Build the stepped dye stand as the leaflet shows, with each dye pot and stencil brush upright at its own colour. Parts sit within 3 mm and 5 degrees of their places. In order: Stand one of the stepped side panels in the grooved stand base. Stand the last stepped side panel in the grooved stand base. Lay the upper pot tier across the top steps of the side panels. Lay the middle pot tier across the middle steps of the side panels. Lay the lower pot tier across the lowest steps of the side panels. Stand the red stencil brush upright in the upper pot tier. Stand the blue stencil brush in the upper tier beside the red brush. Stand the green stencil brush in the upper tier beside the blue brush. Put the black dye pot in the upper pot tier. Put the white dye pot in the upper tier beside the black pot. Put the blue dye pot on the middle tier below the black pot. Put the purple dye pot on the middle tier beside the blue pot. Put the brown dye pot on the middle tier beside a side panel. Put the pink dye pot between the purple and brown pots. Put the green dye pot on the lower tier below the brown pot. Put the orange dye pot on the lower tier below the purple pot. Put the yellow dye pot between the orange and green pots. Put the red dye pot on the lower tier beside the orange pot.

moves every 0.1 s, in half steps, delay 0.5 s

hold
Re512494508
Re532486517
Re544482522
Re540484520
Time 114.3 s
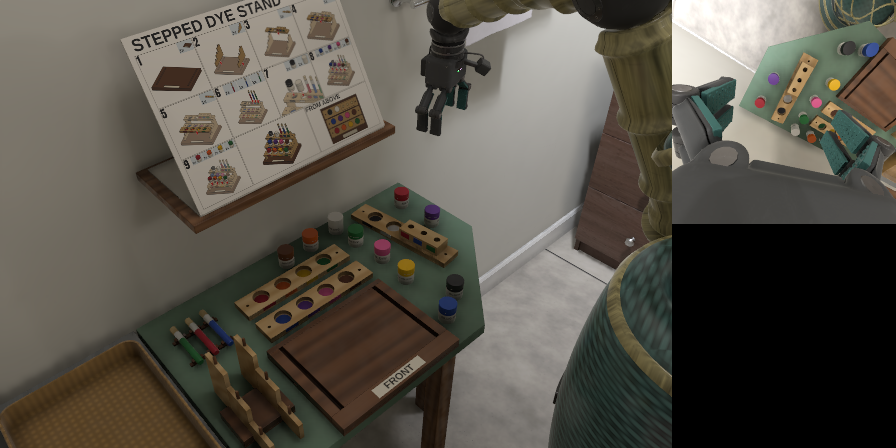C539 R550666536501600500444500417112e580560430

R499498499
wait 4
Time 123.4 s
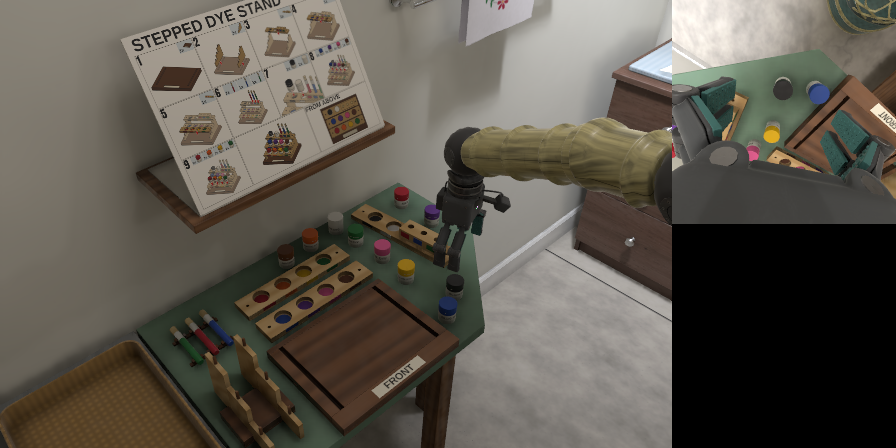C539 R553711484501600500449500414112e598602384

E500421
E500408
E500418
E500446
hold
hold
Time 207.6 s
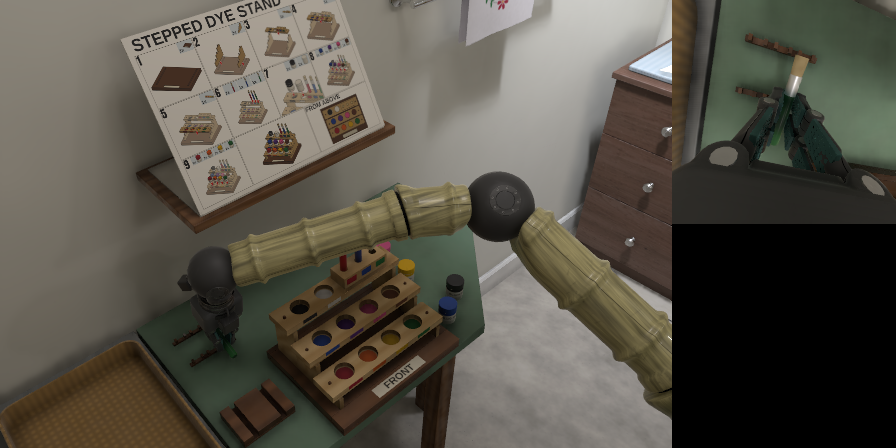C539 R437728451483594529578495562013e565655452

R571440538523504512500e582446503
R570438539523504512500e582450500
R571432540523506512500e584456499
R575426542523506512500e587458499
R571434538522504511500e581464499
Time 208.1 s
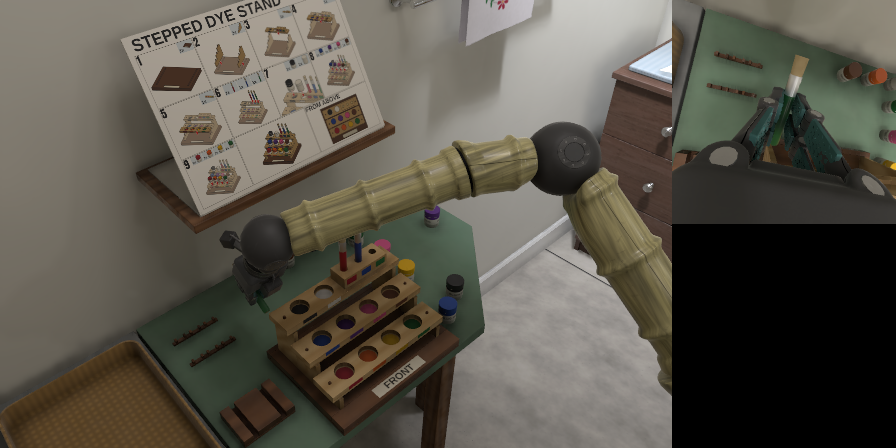C539 R456706460473584548580492559013e588636456

R568444533520504512500e574470497
R564456528519504511500e570476498
R563462524519504511500e566482499
R562470522519504511500e564486500
R562476520517504512500e562488501
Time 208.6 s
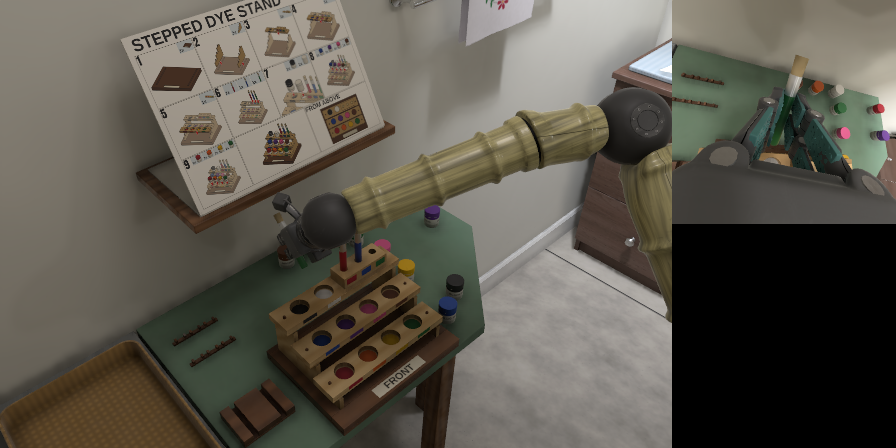C539 R476688472465568565583491554013e612624456

R568482517517504512500e565490501
R567490513520504512500e560494501
R557502508520504512500e546496499
R544510501517504512500e526496497
R531522491519504511500e503494495
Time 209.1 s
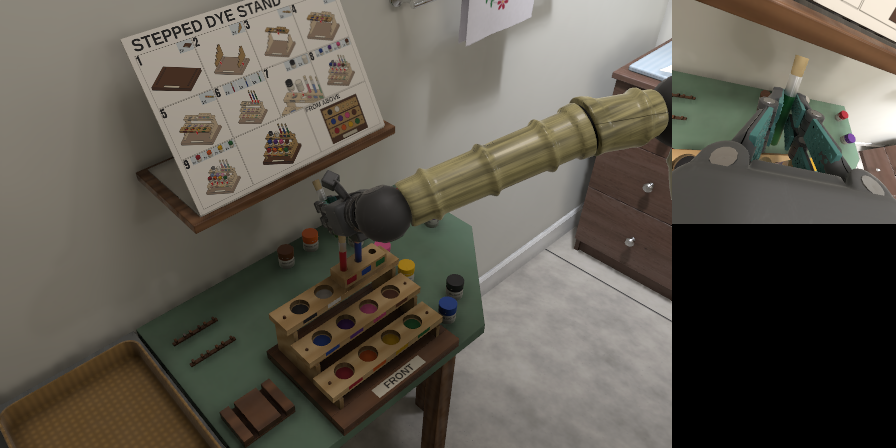C539 R494678479461551576586491550013e631619456

R522536482520504512500e481496492
R509546480516504510500e465498492
R502546483512504508500e458500495
R500534490508502504500e468502498
R499522496
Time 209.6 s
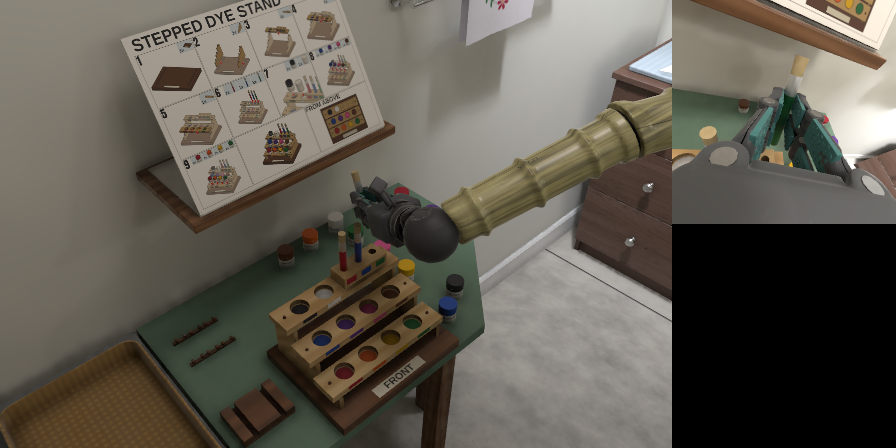C539 R508679480458532585588493546013e642618457

R500510500
R500504500
hold
hold
hold
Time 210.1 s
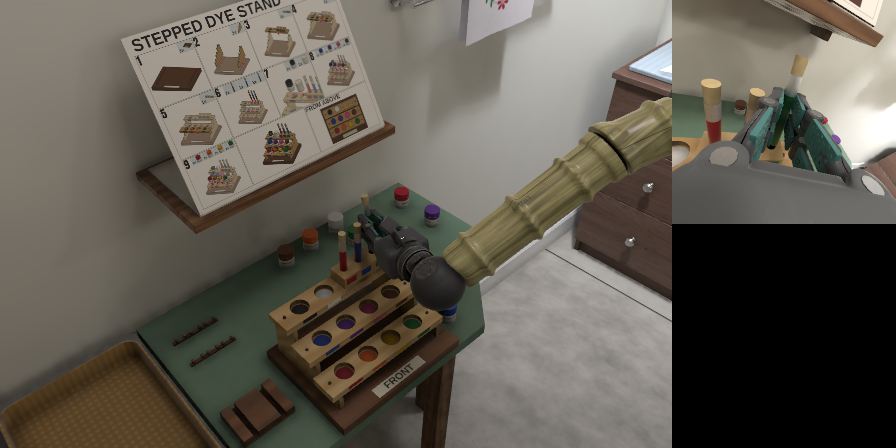C539 R509689476458520589590494544013e634618455

hold
R500504500
R500508500
R498510501
R497508503
R497504503
R495502504
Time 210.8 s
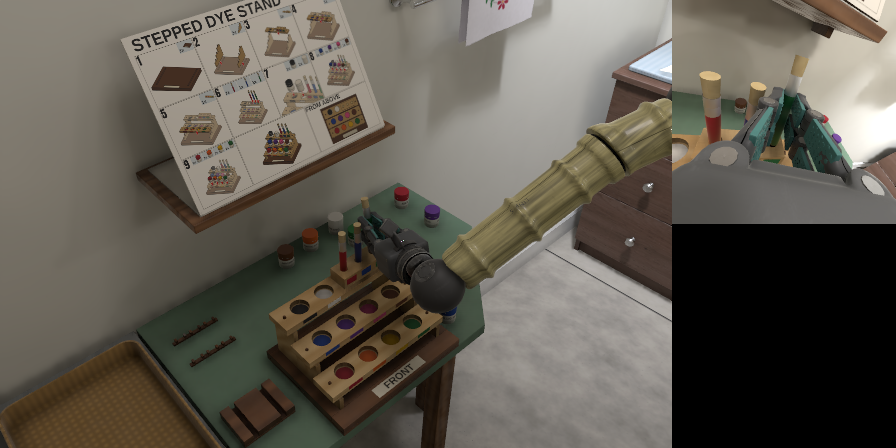C539 R509690476458521588590494544013e634618456

R497502503503502500500
R498502501505502503500
R503506495512500508500
R507510492517500515500e474506500
R507514489518500516500e468508502
